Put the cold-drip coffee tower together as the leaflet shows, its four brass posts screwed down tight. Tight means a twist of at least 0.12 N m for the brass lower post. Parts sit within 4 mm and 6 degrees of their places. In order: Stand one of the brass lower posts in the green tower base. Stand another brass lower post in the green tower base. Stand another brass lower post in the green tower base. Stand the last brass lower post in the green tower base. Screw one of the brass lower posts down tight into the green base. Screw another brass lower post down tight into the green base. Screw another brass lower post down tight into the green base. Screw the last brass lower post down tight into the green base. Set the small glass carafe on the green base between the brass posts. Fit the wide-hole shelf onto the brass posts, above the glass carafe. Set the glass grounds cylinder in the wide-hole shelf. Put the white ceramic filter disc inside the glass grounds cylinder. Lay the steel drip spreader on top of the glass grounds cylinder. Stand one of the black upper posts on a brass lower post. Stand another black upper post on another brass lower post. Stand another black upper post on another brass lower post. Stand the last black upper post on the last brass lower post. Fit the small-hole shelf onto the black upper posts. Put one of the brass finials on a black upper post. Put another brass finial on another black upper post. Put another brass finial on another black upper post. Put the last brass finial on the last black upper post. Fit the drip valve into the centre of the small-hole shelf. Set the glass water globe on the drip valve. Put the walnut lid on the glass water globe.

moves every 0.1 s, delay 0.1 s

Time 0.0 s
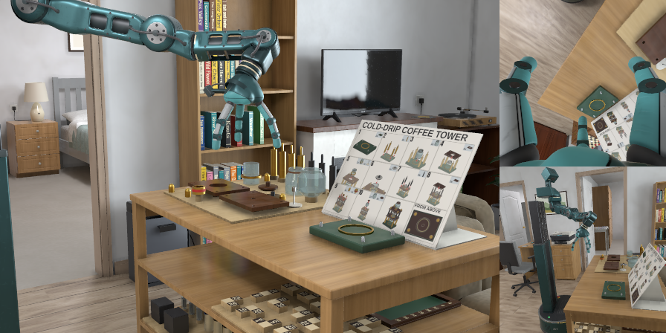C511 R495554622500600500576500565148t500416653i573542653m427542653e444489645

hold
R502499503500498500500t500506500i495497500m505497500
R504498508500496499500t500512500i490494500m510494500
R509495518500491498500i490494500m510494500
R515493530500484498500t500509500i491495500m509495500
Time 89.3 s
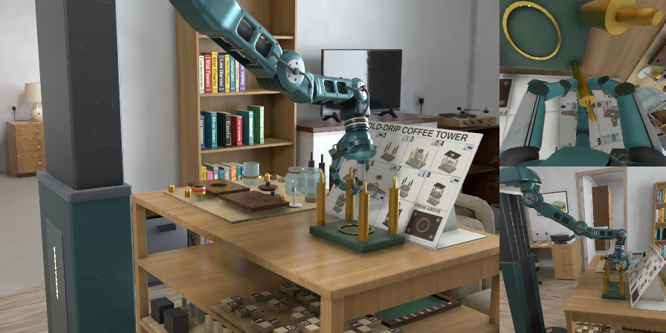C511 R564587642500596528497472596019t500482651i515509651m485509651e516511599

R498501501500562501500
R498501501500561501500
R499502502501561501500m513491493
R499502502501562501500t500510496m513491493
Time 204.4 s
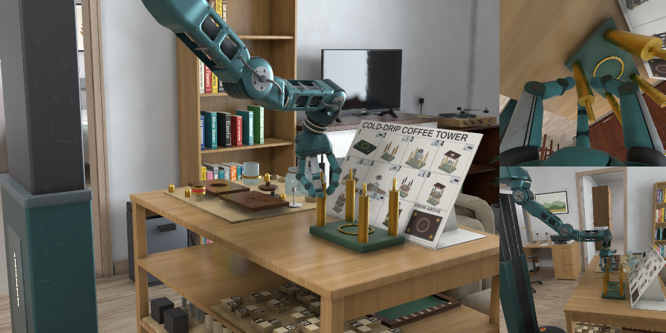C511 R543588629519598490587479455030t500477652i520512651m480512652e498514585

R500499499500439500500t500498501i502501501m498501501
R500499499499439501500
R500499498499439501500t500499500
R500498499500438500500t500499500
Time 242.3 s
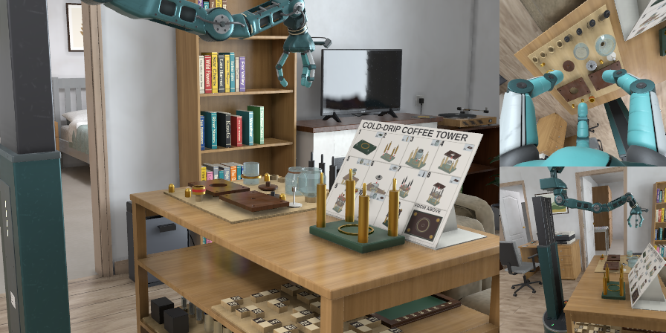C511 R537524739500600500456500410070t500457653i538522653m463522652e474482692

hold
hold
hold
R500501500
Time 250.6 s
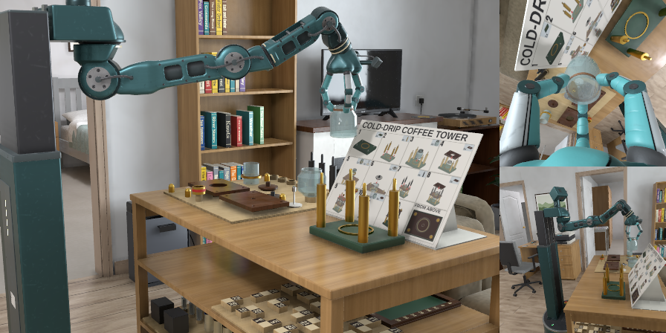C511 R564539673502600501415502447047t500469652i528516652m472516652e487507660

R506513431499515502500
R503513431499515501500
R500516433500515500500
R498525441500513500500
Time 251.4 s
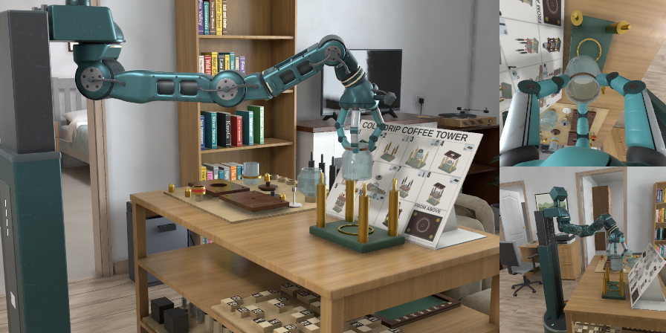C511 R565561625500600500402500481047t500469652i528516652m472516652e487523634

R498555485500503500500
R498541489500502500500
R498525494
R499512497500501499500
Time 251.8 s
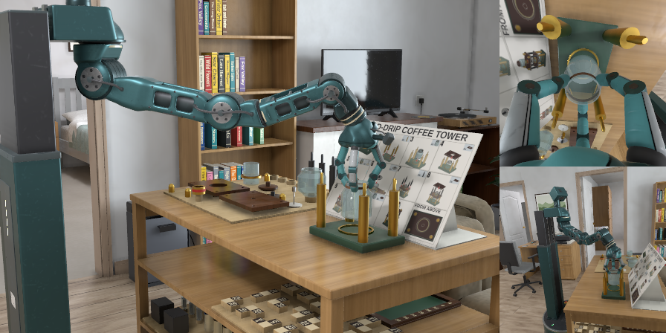C511 R564583619500600500401500485047t500469652i528516652m472516652e484538631

hold
hold
hold
hold
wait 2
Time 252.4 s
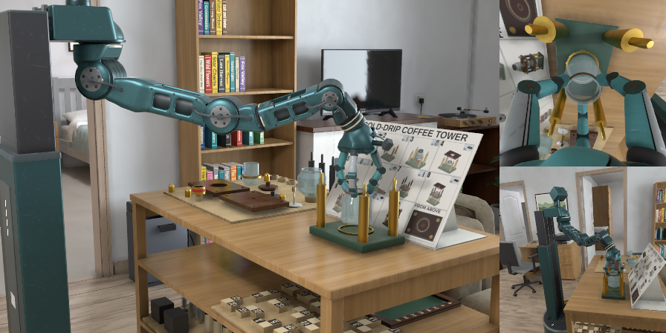C511 R564584619500600500401501485047t500469652i528516652m472516652e483539631

R500499501
hold
R499499501
hold
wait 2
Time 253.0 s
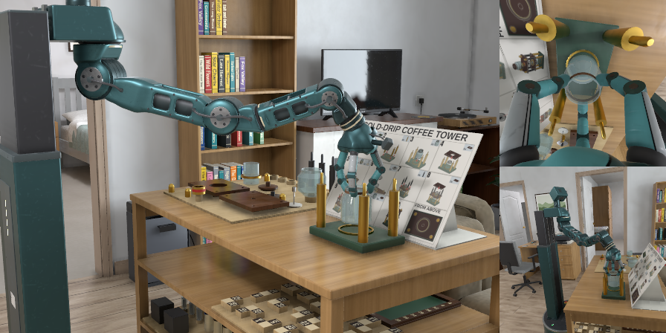C511 R564584619501600500401501485047t500469652i528516652m472516652e483540631

R500506501500500501500
R500511501500500502500
R500511501
R501507500
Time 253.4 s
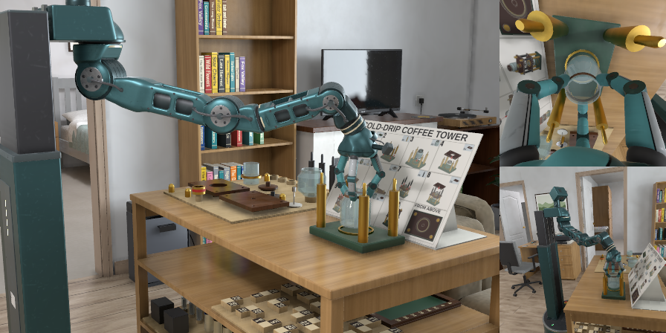C511 R564587619499600500401499485047t500469652i528516652m472516652e484539631

R500506500
R500505500
R500504500
R500503500
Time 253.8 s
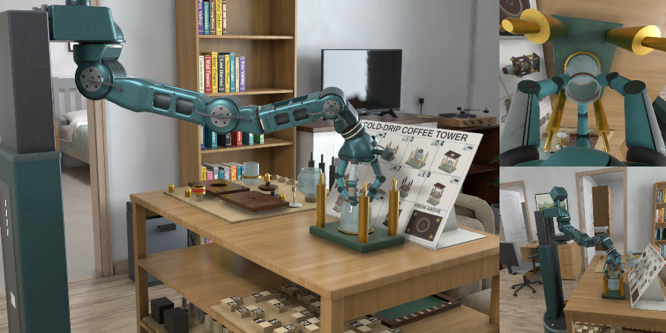C511 R564589619499600500401499485047t500469652i528516652m472516652e483539631

hold
hold
hold
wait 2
R499501500t500511496i486492495m514492495
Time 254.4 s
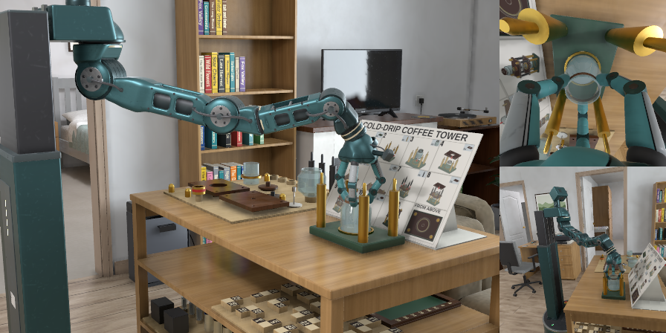C511 R564590619499600500401499485047t500469652i528516652m472516652e483539631

Rt500499500i499500500m501500500
Ri501500500m499500500
R500501501t500499500i501501500m499501500
Rt500499500i501501500m498501500
Rt500498500i502501500m498501500
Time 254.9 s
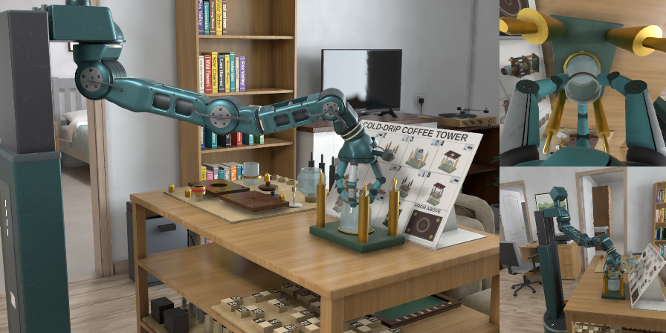C511 R564590619499600500401499485052t500467652i530517653m470517652e483539631

Rt500491500i507504500m493504500
Rt500489500i508505500
Rt500492500i506504500
Rt500497500
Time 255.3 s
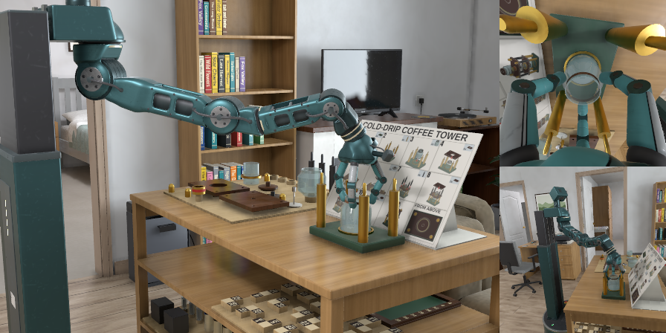C511 R564590619499600500401499485067t500457652i536521653m464521652e483540632

hold
R500499499t500501500
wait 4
R500498500
R500493500e500492500
R500484500e500483500
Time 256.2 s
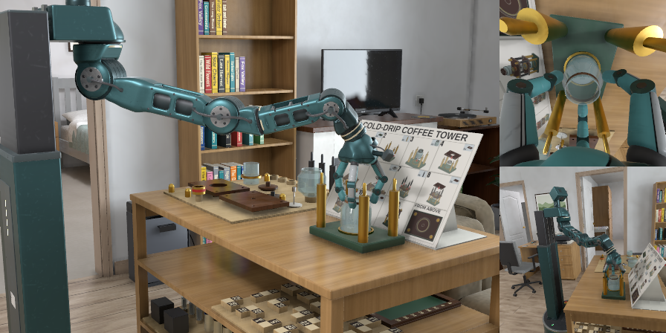C511 R564589619499600500401499485070t500457652i538522653m463521652e483538631

R500477500e500476500
R499472501e501475500
R499470501e501474500
R500472501e501475500
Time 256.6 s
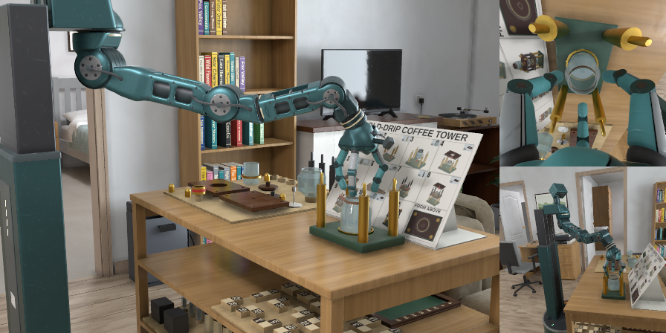C511 R564581619499600500401499485070t500457652i538522653m463521652e483531631

R500476500e500476500
R500477500e500476500
R500478500e500476500
R500482500e500477500
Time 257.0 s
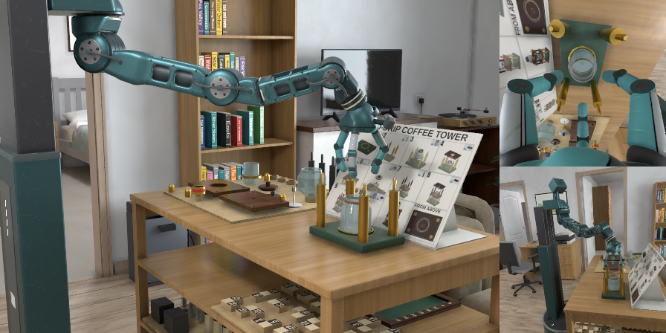C511 R564569619499600500401499485070t500457652i538522653m463521652e483518631

R500489500e500485500
hold
hold
R500500500
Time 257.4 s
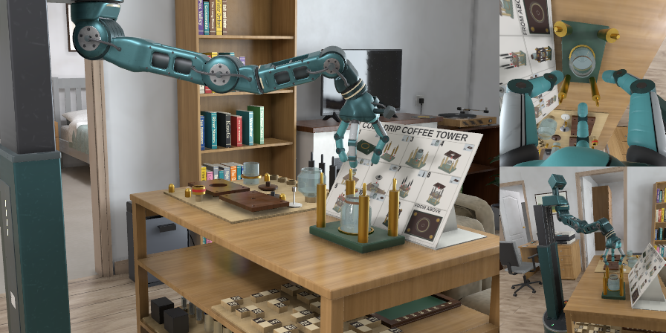C511 R564565619499600500401499485070t500457652i538522653m463521652e483514631

hold
hold
R499499507500499500500t500494500i505503500m495503500
R498500517500497500500t500489500i509505500m490506500
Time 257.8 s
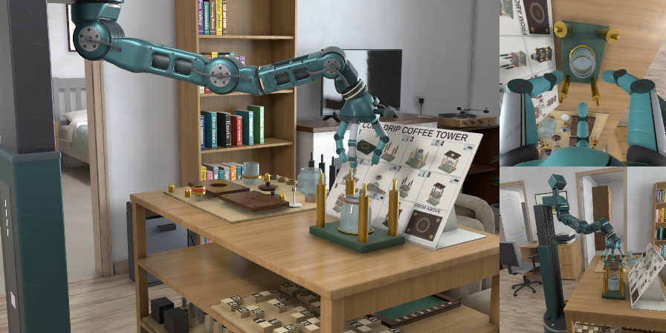C511 R564565619499600500401499485070t500457652i538522653m463521652e483515631

R496502535500495500500t500484500i514508500m486508500
R494503550500493500500t500482500i516509500m484509500
R490503561500491500500t500482500i516510500m483510500
R486503565500490501500t500483500i516509500m483510500
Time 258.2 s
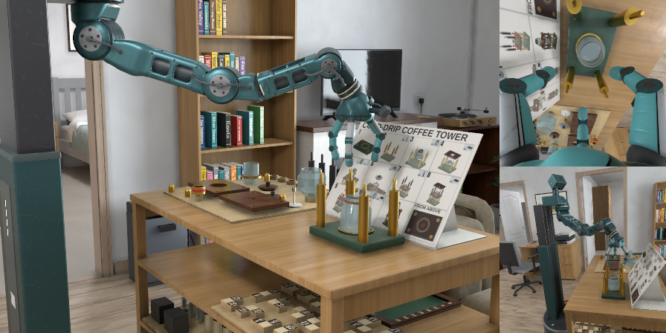C511 R563566632499600500402499479100t500441653i550529653m450529652e482522638

R483504566500489501500t500482500i516509500m483510500
R481503564500489500500t500489501i513507500m487507500
R477503562500490500500t500492500i508505499
R475503561500490501500t500495499
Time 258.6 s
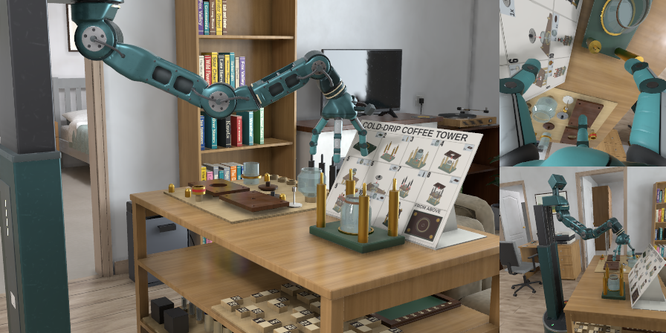C511 R556567659499600499407499464146t500419653i570540653m429541653e478533652

R472505560501489501500t500497499
R469507559501489500500
R466511558500489500500
R464514556500489501500
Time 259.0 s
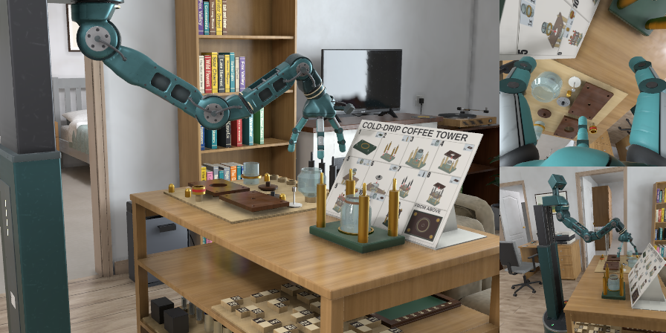C511 R543570687500600500414500449148t500415652i573542652m427542653e470543667

R462517552500489501500
R461518548501489501500
R458518546501489500500
R455519545501489500500
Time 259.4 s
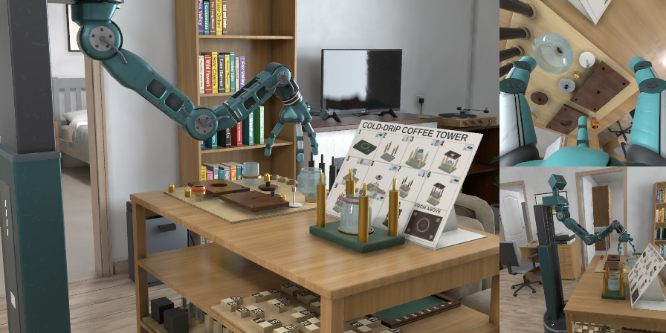C511 R527577708499600499423499436148t500415652i573542652m427542653e459552676

R452519543500489500500
R451519541500489501500
R450519538500489501500
R450520534500489500500
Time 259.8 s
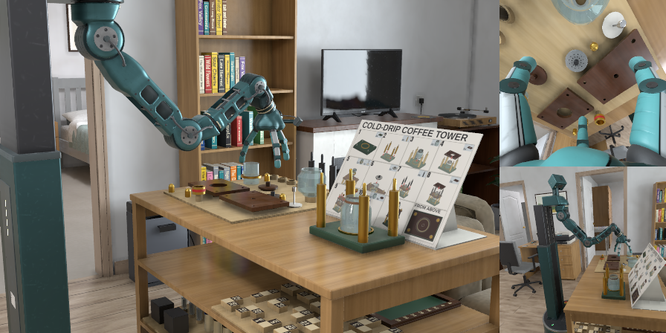C511 R510583724500600499433499426148t500415652i573542652m427542653e450558680

R448520530501488500500
R447519527501488501500
R452519522501490501500
R459519518500492500500
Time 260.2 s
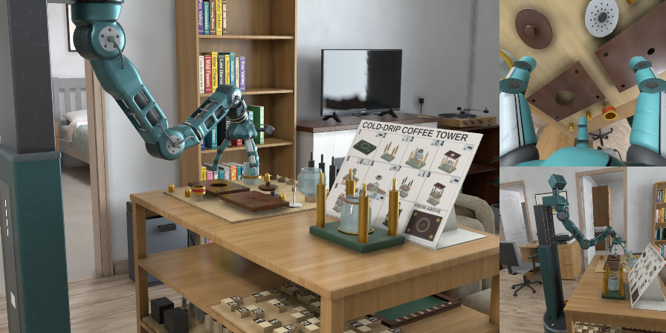C511 R486592738500600500448500415148t500415652i573542652m427542653e434566682

R471516511500494500500
R483511506500496501500
R493506502
hold
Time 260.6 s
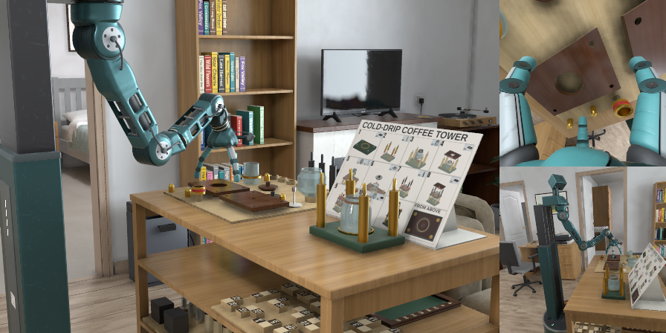C511 R476598742500600499454499411148t500415652i573542652m427542653e429568681

hold
R501500500
hold
Rt500496498i503502498m497502498
R500500500t500488493i510506494m489506493
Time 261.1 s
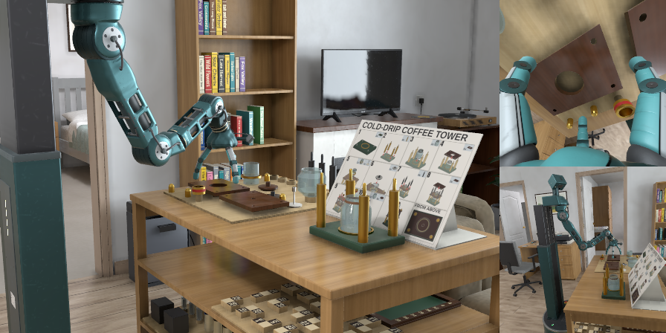C511 R475599742499600499454499411148t500415652i573542652m427542653e429568681

Rt500479487i517510489m483510488
Rt500480486i518511487m482511487
Rt500486489m487508490
Ri507504494
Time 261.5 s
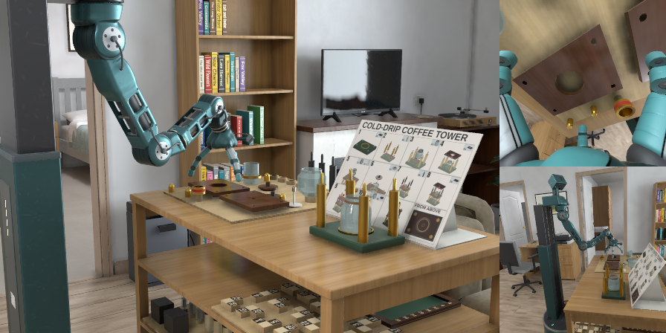C511 R475599742499600499454499411148t500394639i590552642m410552641e429568681

Rt500499498
hold
Rt500508506i498499501m502499501
Rt500513511i492496505m508495505
R500501500t500513510i489494507m511494507
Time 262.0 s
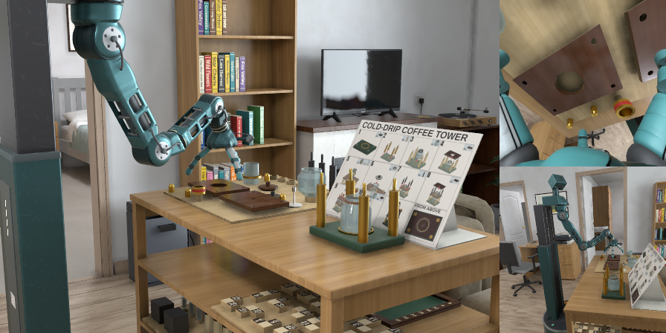C511 R475599742499600499454499411148t500395638i593554638m407554638e429568681

Rt500512508i490494507m510494507
Rt500504502i492495506
Rt500502501i496498503m505497503
Rt500501501i496498503m504498503
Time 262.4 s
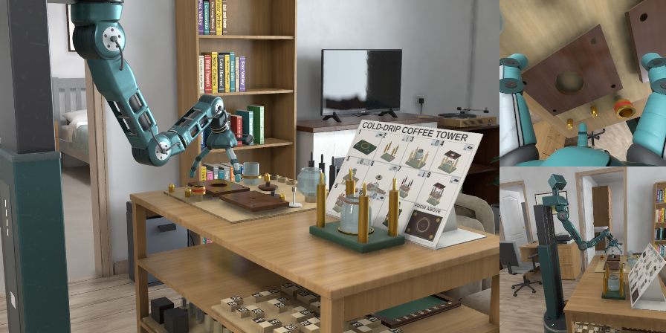C511 R475599742499600499454499411148t500407647i582547646m417548646e429568681

Ri497498502m504498503
Rt500503502
Rt500503501i495497503m504497502
Rt500501501i499500501m501499501
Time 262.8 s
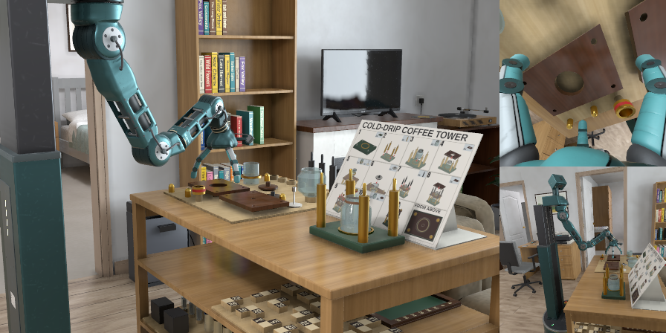C511 R475599742499600499454499411148t500408648i579546648m421546648e429568681

Rt500504501i495497503m506496503
Rt500510504i486492505m515492506
R500501501501500499500t500499500i501501500m499501500
R500504502501501499500t500496499i505503498m495503498
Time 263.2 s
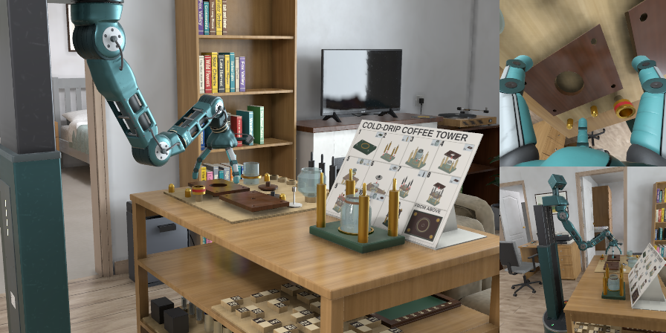C511 R475599742499600500454499411148t500416651i570541652m430540653e429568681

R499510502
R499516501
R500520501
R500520501t500507503i496498502m503498502
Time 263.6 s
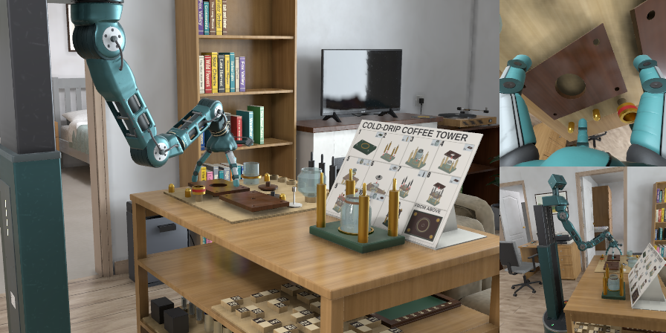C511 R475603743500600500454500411148t500410650i578545650m423545650e428569680

R500514500i494497503m505497503
R500507500
R500502500500501499500t500499500i499499501m501499501
Rt500503501i494496502m506496502
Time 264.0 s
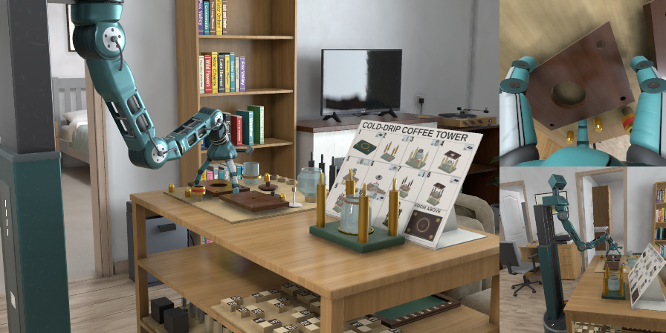C511 R475609743500600500454500411148t500416652i573542652m426543652e426570679

R500500500t500511503i484491505m516491505
Rt500521505i473484506m528484506
Ri477487505
R501500499t500521504i479488503m528484505
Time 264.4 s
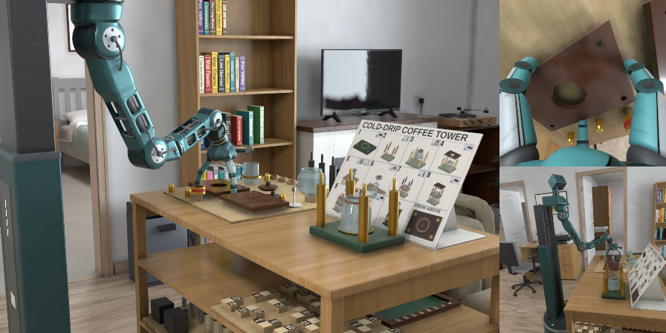C511 R475609743501600500453500412143t500418653i565537655m429541653e426570679

hold
Rt500521504
Rm527484505
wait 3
Rm527483505
R500501500m527483505
Rm526483505
Rm526483505
Rm527482505
Rm527482505
R500500500t499521504m526482505
R500494500t499521504m526482505
R500486500t499521504i481489502m526482505
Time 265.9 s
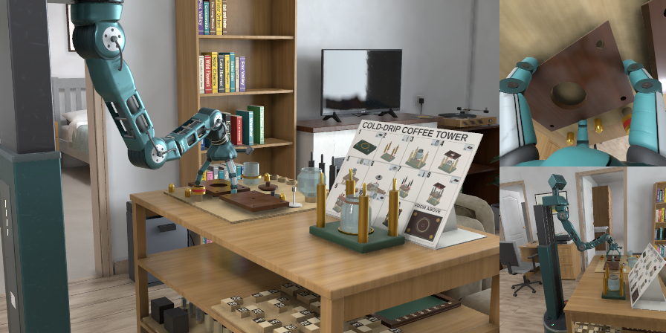C511 R476609743501600500453500412142t500418653i564537655m429541653e426570679

R500471501t499521504m526482505
R501459500t499521504m526481505
R507454497t499521504i481489503m526481505
R516456493t499521504m526481505
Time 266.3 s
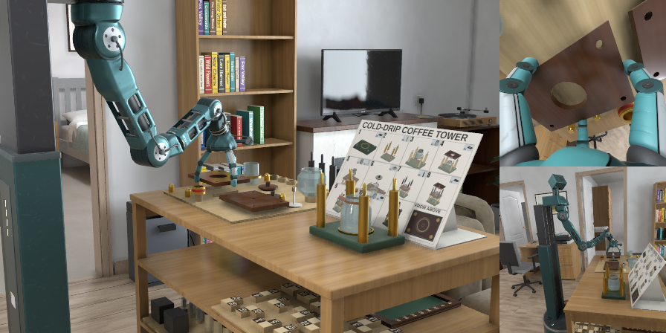C511 R476596743501600500453501412142t500418653i564537655m429541653e430567682

R529462487t499521504m525481505
R539469480t499521504m525481505
R545474474t499521504m525481505
R547476471t499521504m525480505
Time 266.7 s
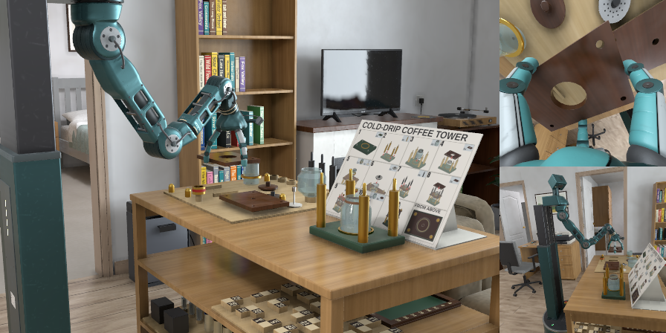C511 R488582737501600500453500412142t500418653i564537655m429541653e441561684

R547476468t499521504m525480505
R546477465t499521504m525480505
R545477463t499521504m525480505
R543477461t499521504m525480505
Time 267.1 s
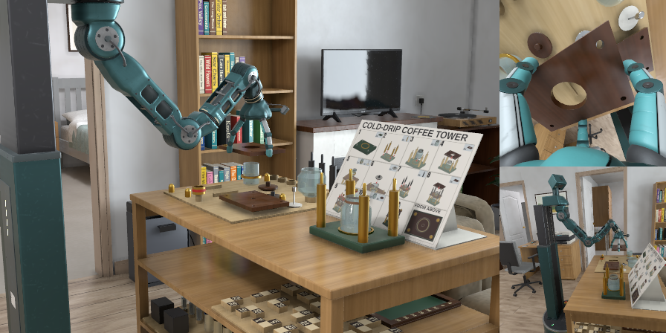C511 R505573725500600500453500412142t500418653i564537655m429541653e452556681

R540477459t499521504m525480505
R538478457t499521504m525480505
R536478455t499521504m525479505
R535477452t499521504m525479505
